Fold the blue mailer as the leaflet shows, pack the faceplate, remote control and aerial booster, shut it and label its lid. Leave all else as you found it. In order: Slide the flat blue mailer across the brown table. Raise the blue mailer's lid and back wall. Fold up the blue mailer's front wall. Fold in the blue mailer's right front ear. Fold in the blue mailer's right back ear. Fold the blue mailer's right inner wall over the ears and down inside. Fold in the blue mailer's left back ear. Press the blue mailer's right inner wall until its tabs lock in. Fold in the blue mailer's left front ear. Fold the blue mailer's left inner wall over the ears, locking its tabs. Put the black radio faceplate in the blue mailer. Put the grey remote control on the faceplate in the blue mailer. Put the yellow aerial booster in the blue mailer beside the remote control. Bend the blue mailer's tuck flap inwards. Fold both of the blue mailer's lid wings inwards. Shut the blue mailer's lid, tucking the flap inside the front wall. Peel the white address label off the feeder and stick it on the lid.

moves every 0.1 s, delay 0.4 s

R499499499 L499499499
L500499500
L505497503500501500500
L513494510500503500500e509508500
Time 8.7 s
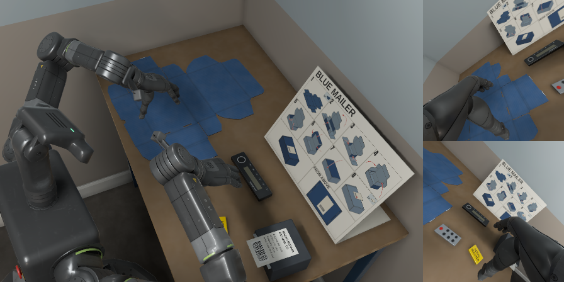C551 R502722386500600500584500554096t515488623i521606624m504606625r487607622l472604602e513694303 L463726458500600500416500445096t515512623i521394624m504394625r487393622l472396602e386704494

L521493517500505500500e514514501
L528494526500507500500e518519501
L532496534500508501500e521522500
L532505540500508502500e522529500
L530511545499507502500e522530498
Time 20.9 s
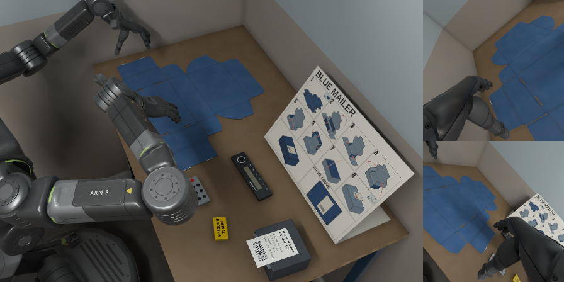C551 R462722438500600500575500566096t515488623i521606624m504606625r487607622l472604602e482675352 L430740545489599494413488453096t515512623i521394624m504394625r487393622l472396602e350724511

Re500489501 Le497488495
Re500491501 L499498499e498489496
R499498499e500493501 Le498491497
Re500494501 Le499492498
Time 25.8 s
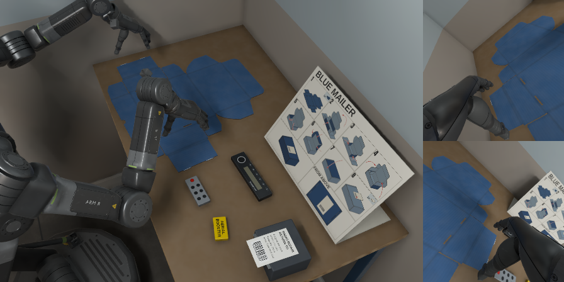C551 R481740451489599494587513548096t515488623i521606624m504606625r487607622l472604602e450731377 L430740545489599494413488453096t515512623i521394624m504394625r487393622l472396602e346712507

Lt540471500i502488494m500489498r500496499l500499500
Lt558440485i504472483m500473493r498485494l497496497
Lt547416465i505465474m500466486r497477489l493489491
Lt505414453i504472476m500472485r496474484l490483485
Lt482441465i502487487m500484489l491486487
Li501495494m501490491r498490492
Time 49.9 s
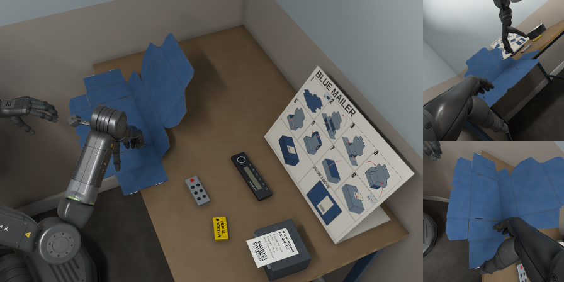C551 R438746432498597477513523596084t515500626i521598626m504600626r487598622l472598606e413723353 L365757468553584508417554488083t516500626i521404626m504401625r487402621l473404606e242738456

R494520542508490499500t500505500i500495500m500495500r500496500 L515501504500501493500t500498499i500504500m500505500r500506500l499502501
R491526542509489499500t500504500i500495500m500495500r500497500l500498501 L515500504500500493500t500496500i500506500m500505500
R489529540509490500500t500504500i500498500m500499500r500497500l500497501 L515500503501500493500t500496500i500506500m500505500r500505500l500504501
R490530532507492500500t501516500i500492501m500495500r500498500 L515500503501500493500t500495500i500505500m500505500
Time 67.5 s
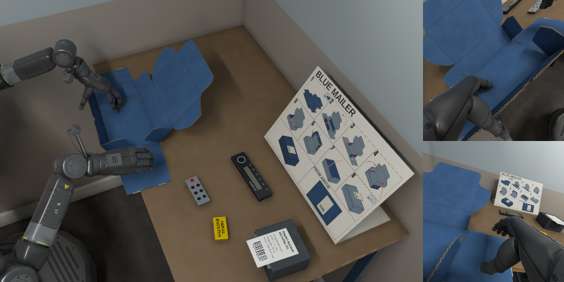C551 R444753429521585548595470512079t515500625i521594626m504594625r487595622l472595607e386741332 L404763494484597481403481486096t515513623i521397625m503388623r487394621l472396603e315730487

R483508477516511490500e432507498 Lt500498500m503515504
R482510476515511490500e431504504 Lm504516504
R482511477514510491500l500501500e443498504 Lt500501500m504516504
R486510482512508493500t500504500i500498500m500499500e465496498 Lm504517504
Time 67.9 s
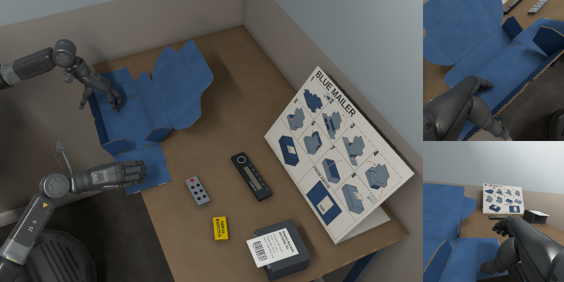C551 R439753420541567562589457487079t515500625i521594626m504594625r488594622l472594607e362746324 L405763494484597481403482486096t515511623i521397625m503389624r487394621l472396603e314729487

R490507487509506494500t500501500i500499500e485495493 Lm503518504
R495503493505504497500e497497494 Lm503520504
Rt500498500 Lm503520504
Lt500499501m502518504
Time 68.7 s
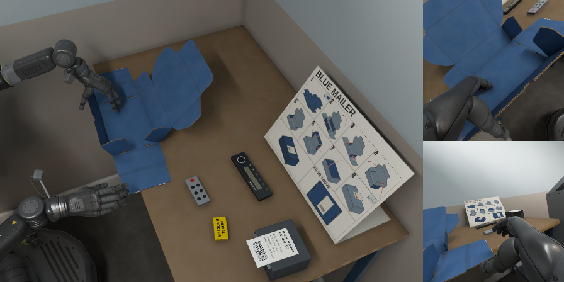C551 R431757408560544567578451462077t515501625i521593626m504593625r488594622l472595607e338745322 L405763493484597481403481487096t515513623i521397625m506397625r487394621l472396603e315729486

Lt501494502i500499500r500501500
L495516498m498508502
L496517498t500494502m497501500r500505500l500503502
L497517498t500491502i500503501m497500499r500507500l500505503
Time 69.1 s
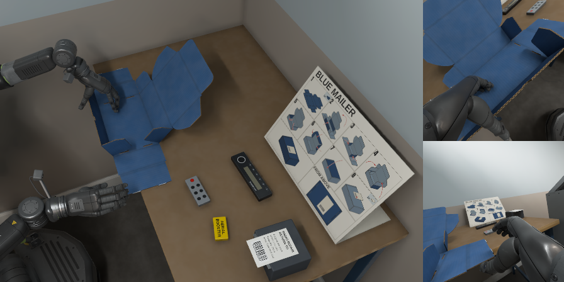C551 R431757408560544567578451462078t515500625i521593626m504593625r488594622l472595607e338745322 L404763493483597480403481487096t515513622i521397625m507400626r487394621l472396603e315729486

L497517499t500483503i500508502m498501500
R502500502 L498516499t500474503i500513503m499504501
L498516500t501467501i499516503m499506502
L498516500t501476500
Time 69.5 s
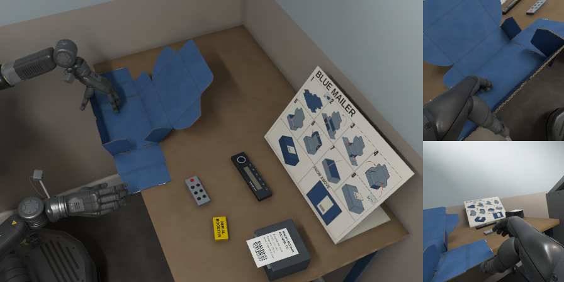C551 R431757408560544567578451462078t515500625i521593626m504593625r488594622l472595607e339745322 L405763493483596480403480488094t515507624i521397625m506400624r488399621l472399604e316729486

L498516500t501489500i500504501m499503502
L498516499t500494499i500505500m498511502r500500501l500501500
L498516499i500506499m498512501r500500501l500502501
L498517499t500507499i500501498m498508501r500501500l500502501
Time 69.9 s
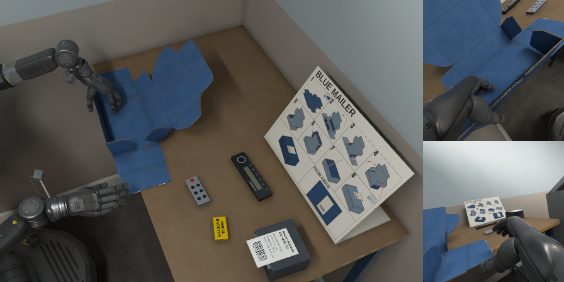C551 R431757408560544567578451462078t515500625i521593626m504593625r488594622l472595607e339745322 L406764493483596480403480488057t516480627i520412628m506404624r488402621l472401605e316729486

L498517499t499514498i501499497m499507500r500509500l500509502
L498516499t499522498i501492497m500497500r499504501l500505502
L497516499t499511498i500500499m500503501r499508501l500507501
Lt499512498i500496499m500495501r499505502l500499500
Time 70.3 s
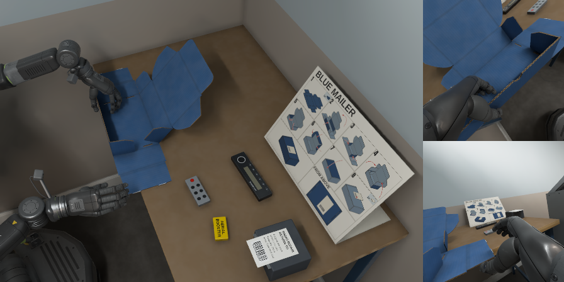C551 R431757408560544567578451462078t515500625i521593626m504593625r488594622l472595607e339745322 L407764493483597481403480487040t516472626i520420628m504413625r488406621l472404607e318728486

Lt500510499i500496500m500491502r499503502l500497499
Lt500510499m500489501
L494515499m500487501r499502503
Lt500502500m500486501r499502503l501501500
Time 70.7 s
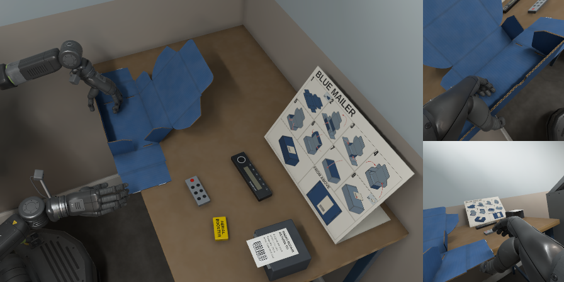C551 R431757408560544567578451461078t515500625i521593626m504593625r488594622l472595607e339745322 L408764493482597481403480487060t515492624i521416626m504419624r488411620l472412609e319728486

Li500499500m500486501r499501503l501500500
L494516499t500499501m499487501l500499500
L494516499t500498501i500499500m499487501r499500502
Lt500497501
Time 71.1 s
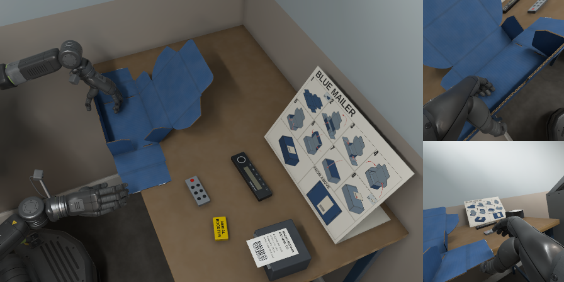C551 R431757408560544567578451462078t515500625i521593626m504593625r488594622l472595607e339745322 L408764493482597481403480487074t515502623i521411625m504415624r488410621l472408608e319728486

Lt500496500m499488501
Lt500496500m499488501
Lt500496500m499487501
R502501501 Li500501500m500493501l500501500
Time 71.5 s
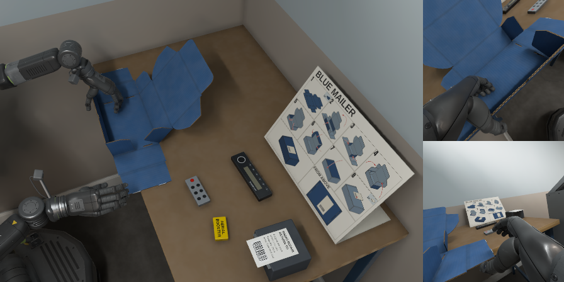C551 R431757408560544567578451462078t515500625i521593626m504593625r488594622l472595607e339745322 L408764493482597481403480487074t515499624i521410626m504411625r488409622l472407608e319728486

R504508502500501500500 Lt500494501i500502500m500500501r500507500l500506501
R508517504e510503503 L496517500t500489500i500505500m500502500
R513525507500502500500e516505507 L497517499t501480499i500509500m500505500r500506500
R519528508500503500500 L497517499t501472497i500513500m500507500
R524520510 L497516499
R527507511t500499500i500502500m500501500r500501500l500501500 L497516499t500491499i500504500m500503501
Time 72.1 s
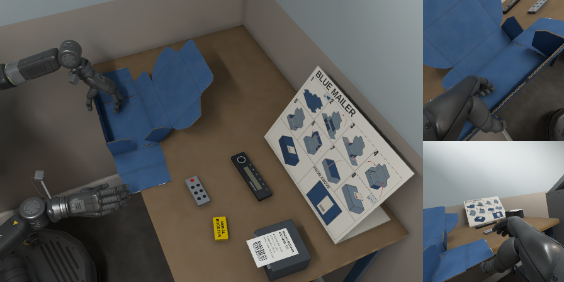C551 R432759408561544566578451461078t515500625i521593626m504593625r488594622l472595607e339745323 L408764493483597481403480487068t515495624i521411626m504412625r488410621l472412609e319728486

R524492509500498503500 L497516499t500496500i500499500l500501500
R518481506500495506500t500497500i500503500m500503500r500502500l500502499 L498516499t499503500i500497500m500501501r499505502l500503500
R513474505500493509500 L497516499t499511501i500493500m500497501r499502502l500501500
R512472506500492511500t501498500i500502500m500503500r500502500l500503499 Lt499511500l500499500
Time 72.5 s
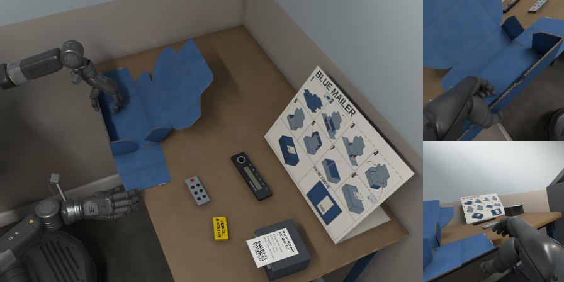C551 R441768412563543565576451459078t515500625i521593626m504593625r488595622l472595607e348748329 L409764493482596481403479488041t516477624i521424626m504419624r488413620l472413609e320727486

R513476509500491514500t501498500i500503500m500503500r500503500l500504498 Lt499509500m500495501
R514481512499491516500t501498500m500503500r500503500 Lm499494502
R516485516499490518500t502497500i500504500m500504500r500504500l500504498 Lm499493502r499501502
R518488518500490518500i500502500l500502499 Lm499492502
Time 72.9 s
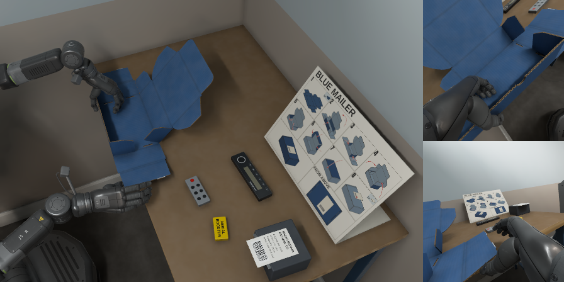C551 R446761414554548569583458464085t514496624i521596626m504596625r487596622l473595607e351748329 L410765493482597481403480488051t515486624i521419626m504421624r488415620l472415609e320727486

R521490521500490518500t503498500i500503500m500504500r500504500l500503499 Lm500491502r500501503
R524492525500490518500t503500500m500502500 L493516499t500499500m500491502
R525495528500490517500t502498499i500503499m500503500r500503500l500502499e554475512 Lt500498500m500490502
R525496529501490517500t502499500i500501500e548475516 Lm500490502
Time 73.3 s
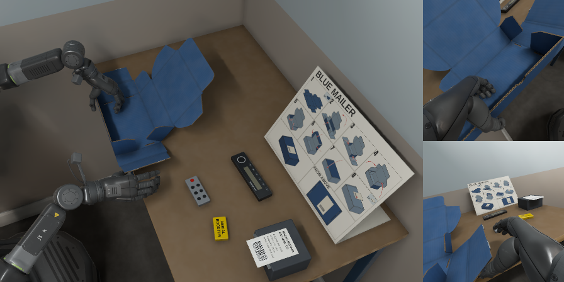C551 R451754419533558574594477476095t514490623i521601626m504600625r487600622l472600604e371743322 L410765493482597482403479487059t515493624i521417626m504421624r487416620l472414609e321727486

R522498529501489516500t503499500i500502500e543475518 Lt499497501m500490502
R519498529501487515500t503501500i500499500m500499500r500499500 Lm500489502
R516501527500486514500t503500500i500501500m500501500r500501500l500501499 Lt499497501r501501502
R515502526500485514500t503500500 Lt500497500m500488502
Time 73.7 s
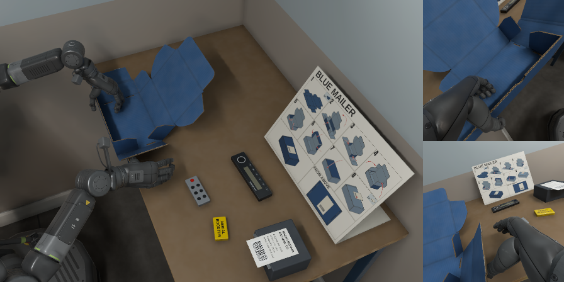C551 R461751430505563577600503491096t514488623i521604625m504604625r487605622l472602603e398732326 L410764494482597482403479487059t515492624i521417626m504419625r487416621l472414609e321727486

R513502526500484513500t502501500i500504499
R510502526501484512500 Lt500499500i500501500m500497501r500505501l500504500
R505502526503484511500t502502500 Lt500496500i500504500m500501500r500508500l500507500
R502501525505484509500t502504501 Lt500497500i500503500
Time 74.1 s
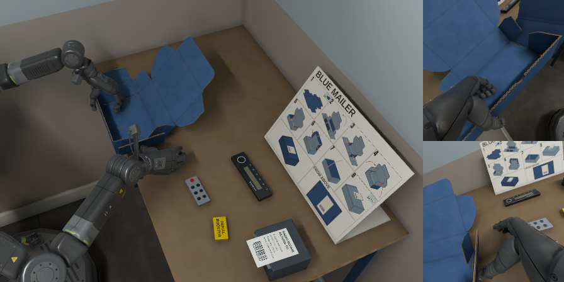C551 R466751439481562576598520508096t515488623i521602626m504604625r487605622l472602603e409724332 L410764494482597482403480487057t515490625i521417626m504419625r487415622l472414609e320727486

R498500522506484507500t503504501 Lt500499500i500501500
R494499520507485505500t503505501i500498501m500498500r500498500l499502499 Lt500501500i500499500
R489496515507488503500t502504501 Lt500501500
R485494510506494500500t501505502i500496501m500496500r500496500l499500500 Lt500501500i500498500
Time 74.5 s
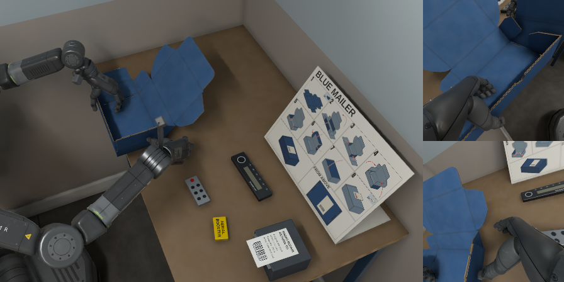C551 R468751449454554570588535531096t516489623i521605625m504605625r487606622l473601604e417718346 L410764494482597482403479487054t515489625i521419626m504420624r488418621l472419609e320727486

R481490504504500497500t500503501 Lm500498501
R477488501502505495500t500501500i501500500m500499500r500499500l500501500
R474486498499509495500
R471485496497513496500t500499500i503504499 Lt499500500
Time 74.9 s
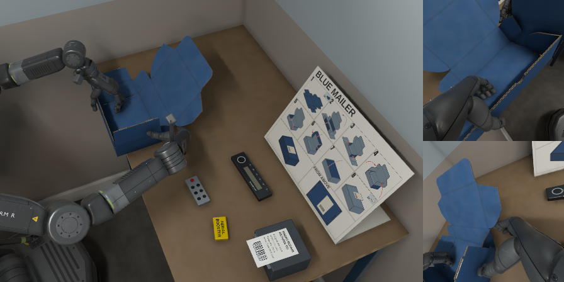C551 R465750455438544565578537550094t517494624i520602625m504603625r487604622l472601604e418716359 L410765494482596481403479488056t515491625i521419626m504421624r488421621l472421609e321727486

R473486497496516497500i503503499
R478489499496518499500t499501501i504500498m500499500r500499500l500499500
R487493504497519501500
R493497507498519502500i503501499m500498500l500502499
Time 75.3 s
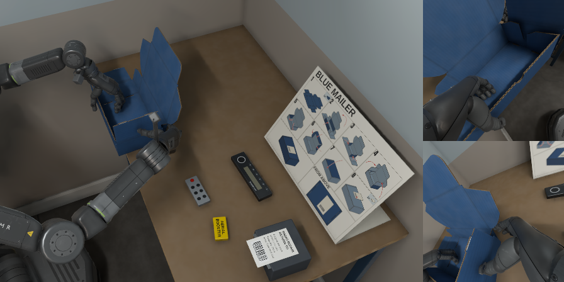C551 R456746454448548571585532541090t516496624i519601626m504602625r487602622l472601604e415721346 L410765494482596481403479487057t515492624i521419625m504421624r488421621l472421609e321727486

R496502509497519502500t501499500i500497501m501500500r500497500l500499501
R497505509496520502500t502508501i499492502m500497500r500495500l500496502
R497507509495520500500t502521502i499485502m500494500
R497509510493519498500t502528501i499485501m500493500r500495500l500496502
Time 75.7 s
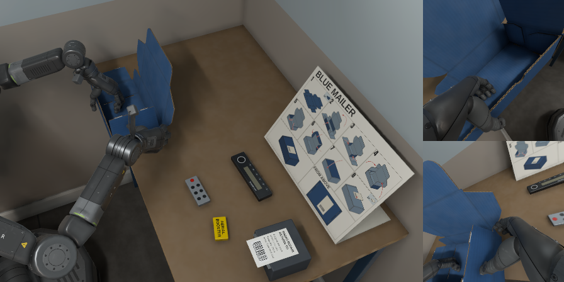C551 R451744455467552579592535516090t514496625i522601624m504601625r487601622l472601604e412723342 L410765494482596481403479488058t515493624i521419625m504421624r488422621l472421609e321727486

R497510509491517497500t502533498i499485500m500491500l500497501
R498511508490515496500t501527496i499487500m500492500r500495500l500495502
R499513506490515496500t500518495i500490499m500491500r500496500
R498516504490515496500t496489499i501500499m500490500r500487500l500490502e493503523
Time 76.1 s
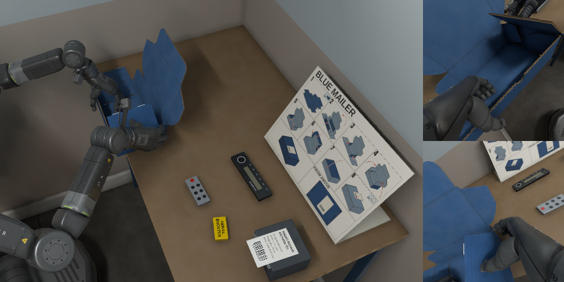C551 R451746457485556582593536493073t515505626i521590626m504596625r487597622l472597606e408728347 L410765494481596481403479488058t515493624i521419625m504421624r488422621l472421609e321727486

R496521503490516498500t493478499i501509499m500498500r500494500l500495501
R494522502490516499500t490482500i500506500m500495500r500491500l500494501 Lt500498500i500501500
R491523503490514500500t487479499i500506500m500502500r500501500l500501500
R490524504491513500500t486485500i500499500m500499500r500499500l500498500 Lt500497500i500501500m500500502l500501500
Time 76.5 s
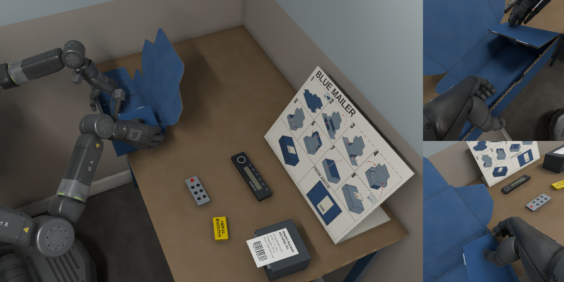C551 R451749459506566575590529467039t522526624i521575626m504584625r487588622l472590609e405731359 L410765494482596481403479488059t515492624i521417625m504419624r488422621l472421609e321727486

R491525505491511500500t481487501 Lt500498500
R492525505491509500500t478495501m500497500r500498500 Lt500499500
R494524504490508500500t480505502i500496500m500497500r500496500l500497500
R494524504490508500500t481511502i500495500m500495500r500495500l500495500
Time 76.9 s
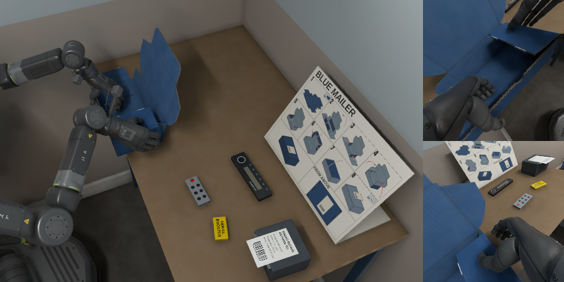C551 R451752457520572567582525448060t531508622i521584625m504582625r487583622l472586609e402732366 L409765493481596481403479487056t515491624i520418625m504421624r488424621l472421609e321727486

R495524503489508500500t480515502i500495500r500495500
R497524501488508500500i500495500m500495500r500495500l500495500
R498524500488507500500i500496500m500496500r500496500l500496500
R499524499488507500500t475508503i500499500m500499500r500495500l500494500 Lt500500501
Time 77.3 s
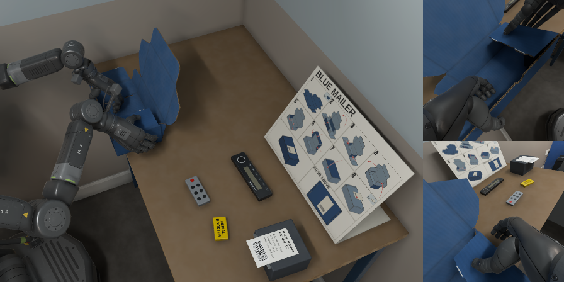C551 R449753458526574562575525439066t536499622i521580625m504580625r487580622l472582609e400732370 L409765493481596481403479487056t515491624i520418625m504421624r488424621l472421609e321727486

R499524499488507501500t476520503i500494499m500497499
R500523500488506501500t476530502i499490498m500496498r500497500
R501522501488505501500t477541500i499486497m500493498 Lt500497499
Rt477543499i499489497 Lt500493499i500503500m500500501
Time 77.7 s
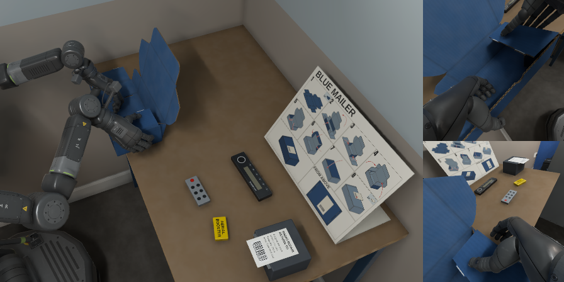C551 R448755458530577557569523432062t542498621i521574625m504574625r487574622l472576609e398732375 L409765493482596480403479487056t515491624i520418625m504421624r488424621l472421609e321726485

R502522498489504501500t477542498i500492498m500495499r500497500l500498500 Lt500490499i500505500m500501501
R504523497489504501500t477545495i500491497m500495499 Lt500495500i500503500
R505523497488505501500 Lt500496500i500503500m500503502r500504501l501504500
R505523497488505502500t478546494i500488496m500496499r500497500l500496500 Lt500499500
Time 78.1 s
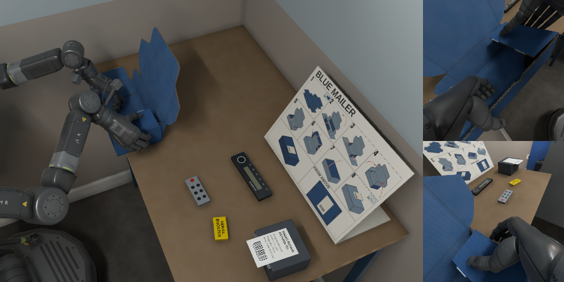C551 R447755458532579553565522427051t544501621i520563623m504569623r488571622l472573609e397731379 L409765493482596480403479488056t515491624i520418625m504421624r488424621l472421609e321726485

R506523496t478546494i500487496m500496499r500497500 Lt499500500i500501500
R506523496489505502500t478546493i500486496m500496499r500497500l501496500 Lt500501500m500500501l500501500
R506522496489506502500t478548493i499485496m500495499r500497500l501497500 Lt500501500i501499500
R506522497489506502500t478549492i499485495m500494499r500497500l500497500 Lt500501500
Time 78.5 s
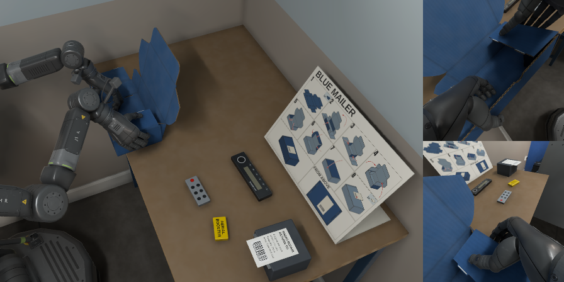C551 R447754458533580551564521426046t544503621i520564624m504564623r488568622l472571609e397731380 L409765493481596481403479488047t515485624i520422625m504423624r488425621l472424609e321726485

R506522497489506502500t478549492i499484495m500493499r500496500l500496500
R506522497488506502500t479550491i500483494r500496500l500496500 Li500499500
R505519498487505501500t479550491i500482494m501492498r500496500l500496500
R505517499485504500500t479551490m501492497l500497500e502490515
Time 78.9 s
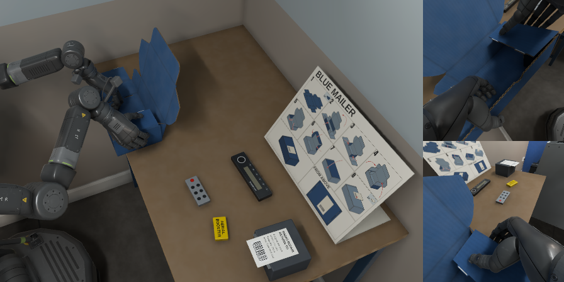C551 R447754458533581549562520424044t544503621i520563624m504562623r488564622l473566609e397730381 L409765493481596480403478488048t515487624i521423625m504424624r488427621l473425609e321726485

R504514500484504499500t479551490i500481493m501491497r501494498l500497500
R504513500484504499500t479551490m500490497r501493497
R503515500486503500500t479548489i500480492m500490496l500497500 Lt500500501
R503518500489503500500
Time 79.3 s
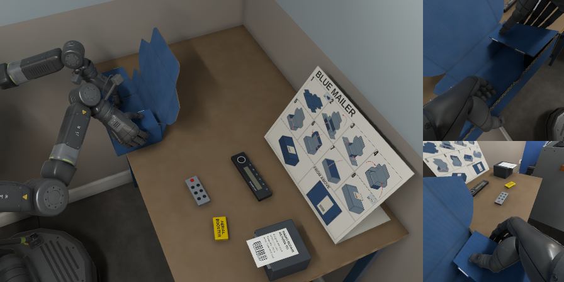C551 R447753458535582545561517422042t543505621i520562625m504561624r487560622l472561609e397729383 L409765493481596481403478488049t515488624i521423625m504424623r488427621l473425609e321726485

R502523499490503501500t478542489i499478492m501488496l500496500
R502527499490502501500
Lm500499502
Li500499500
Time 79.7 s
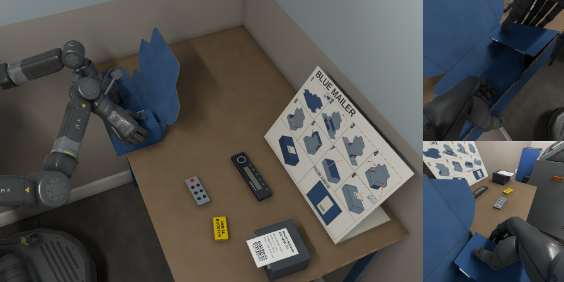C551 R448752458538585537560508420025t544520621i521560625m504559625r488557621l472558609e398726387 L409765493481596480403478488050t515489624i521423625m504425623r488427621l473425609e321726485

R502527500
Rt477521495i500480492l500499500
Rt478511498
Rt479508501i497481493m500490498l500496500
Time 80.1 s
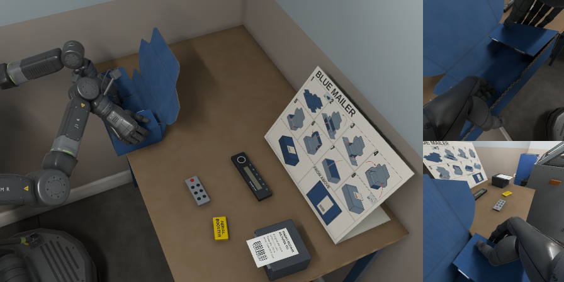C551 R448752458541585534559503420008t545534618i520558625m504556625r488555620l472554609e398726388 L409765493481596480403478488051t515489625i521422625m504424624r488427621l473425609e321726485

Rt478503503i493484494m500492498r500501501
R500526503496500505500t476499505i492488496m500495499r499502501
R500528504t475495506i493491497m501497499
Rt475490508i496492497m501497499
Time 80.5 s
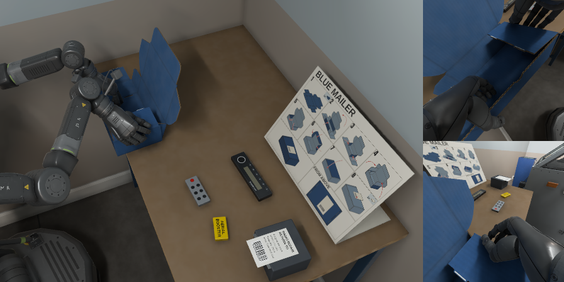C551 R448753457542585531558501419000t543548613i528555625m504553623r488553620l472553609e398725389 L409765493481596480403478488050t515489625i521422625m504425624r488428621l473425609e321726485

hold
R500528501t476491507i498489496m500495498
Rt476492507i499488496
Rt477494506m500494497
